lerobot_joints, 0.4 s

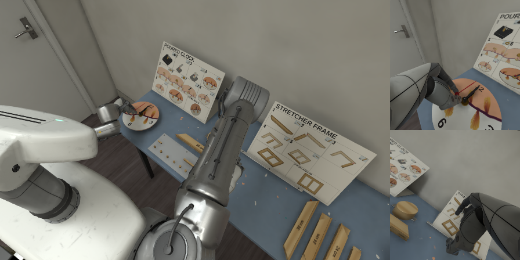R joints 101 17 -147 144 -159 114 -2, 457 -230 192, 52 -9 -85, 84 -11 53, 41, tips 12 11 130, 16 90 132, 6 47 80, -11 44 72. L joints 3 45 -29 117 -2 -72 113, 577 371 92, 43 -28 -86, -54 -84 0, 0, tips 17 -39 134, 17 -63 135, 7 -49 70, -11 -46 62. Torso joints 873. Base. Camera 65 -276 1004, 50 27 -82, 47 -88 -1
{"right_j1.pos": 100.8, "right_j2.pos": 17.3, "right_j3.pos": -146.5, "right_j4.pos": 143.6, "right_j5.pos": -159.2, "right_j6.pos": 114.0, "right_j7.pos": -2.3, "right_grip.pos": 40, "right_thumb_x.pos": 12.4, "right_thumb_y.pos": 11.0, "right_thumb_z.pos": 130.3, "right_index_x.pos": 16.4, "right_index_y.pos": 90.5, "right_index_z.pos": 131.8, "right_middle_x.pos": 6.3, "right_middle_y.pos": 46.6, "right_middle_z.pos": 80.5, "right_ring_x.pos": -11.0, "right_ring_y.pos": 43.6, "right_ring_z.pos": 71.7, "left_j1.pos": 3.2, "left_j2.pos": 45.3, "left_j3.pos": -28.8, "left_j4.pos": 116.8, "left_j5.pos": -2.3, "left_j6.pos": -72.3, "left_j7.pos": 113.3, "left_grip.pos": 0, "left_thumb_x.pos": 16.6, "left_thumb_y.pos": -39.1, "left_thumb_z.pos": 134.3, "left_index_x.pos": 17.4, "left_index_y.pos": -62.5, "left_index_z.pos": 135.2, "left_middle_x.pos": 6.9, "left_middle_y.pos": -48.6, "left_middle_z.pos": 69.8, "left_ring_x.pos": -10.7, "left_ring_y.pos": -45.6, "left_ring_z.pos": 62.0, "t1.pos": 872.8, "forward.pos": 0.0, "left.pos": 0.0, "turn_left.pos": 0.0}

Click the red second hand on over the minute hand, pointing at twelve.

{"right_j1.pos": 100.8, "right_j2.pos": 17.3, "right_j3.pos": -146.5, "right_j4.pos": 143.6, "right_j5.pos": -159.1, "right_j6.pos": 114.0, "right_j7.pos": -2.3, "right_grip.pos": 40, "right_thumb_x.pos": 12.0, "right_thumb_y.pos": 11.0, "right_thumb_z.pos": 130.3, "right_index_x.pos": 16.9, "right_index_y.pos": 90.4, "right_index_z.pos": 131.4, "right_middle_x.pos": 6.3, "right_middle_y.pos": 46.6, "right_middle_z.pos": 80.5, "right_ring_x.pos": -11.0, "right_ring_y.pos": 43.6, "right_ring_z.pos": 71.8, "left_j1.pos": 3.3, "left_j2.pos": 45.0, "left_j3.pos": -29.1, "left_j4.pos": 116.8, "left_j5.pos": -2.8, "left_j6.pos": -72.6, "left_j7.pos": 113.4, "left_grip.pos": 0, "left_thumb_x.pos": 17.6, "left_thumb_y.pos": -46.1, "left_thumb_z.pos": 132.4, "left_index_x.pos": 18.0, "left_index_y.pos": -56.5, "left_index_z.pos": 133.8, "left_middle_x.pos": 6.8, "left_middle_y.pos": -48.5, "left_middle_z.pos": 69.6, "left_ring_x.pos": -10.7, "left_ring_y.pos": -45.7, "left_ring_z.pos": 61.9, "t1.pos": 872.8, "forward.pos": 0.2, "left.pos": 0.0, "turn_left.pos": 0.0}
